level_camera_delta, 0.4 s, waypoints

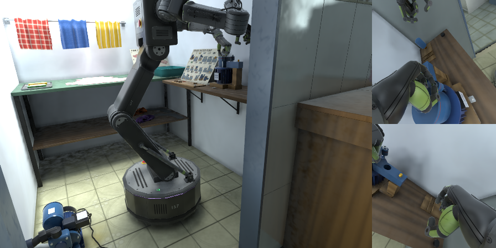R 322 -9 1332, 1 100 0, 87 0 50, 23, tips 17 21 106, 17 73 107, 6 44 74, -10 40 66, -21 39 60. L 249 62 1576, 0 100 1, -59 0 81, 0, tips 19 -39 105, 19 -56 106, 7 -43 67, -9 -40 59, -21 -39 54. Base. Camera 1027, -1 32 95, 100 3 0

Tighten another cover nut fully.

R500500500500500500501t500500500i500501500m500500500r500500500l500500500 L500502498499526500501t500494497i502507498m500499496r500500499l500499498 B500500500
